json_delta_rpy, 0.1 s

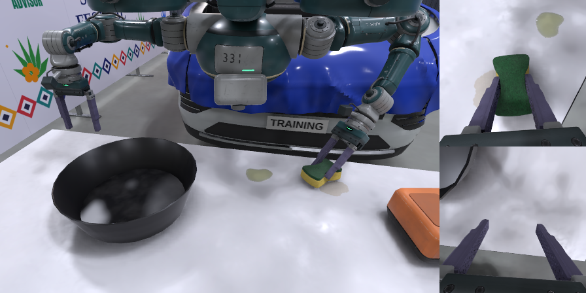R 223 -440 860, 4 0 -100, 2 -100 0, 80. L 205 250 780, 41 -52 -75, -78 -62 0, 39. Camera 825 80 1221, -83 -15 -53, -18 98 0

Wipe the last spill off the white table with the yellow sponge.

{"left": {"position": {"x": -2.8, "y": -11.3, "z": 7.8}, "rotation": {"roll": -0.4, "pitch": 0.0, "yaw": -3.7}, "grip": 0.47}}
